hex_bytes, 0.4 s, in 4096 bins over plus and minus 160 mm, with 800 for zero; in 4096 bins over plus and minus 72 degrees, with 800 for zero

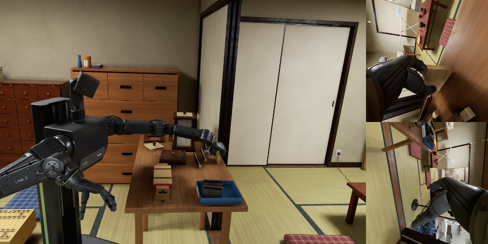R -257 532 771, 30 82 -49, 86 0 52, 81, tips 13 -10 103, 18 89 104, 3 90 105, -11 90 102, -24 88 86. L 253 666 1621, 1 82 57, -100 0 1, 31, tips 13 -17 105, 20 -61 106, 5 -61 106, -8 -34 55, -18 -33 50. Base. Camera 1492, 1 27 96, 100 -4 0

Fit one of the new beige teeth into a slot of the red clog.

80080080080080080000080080080080080080080080080080080080080080080080B7FB8228008008009DD800800800800800800800800800800800800800800800800800800
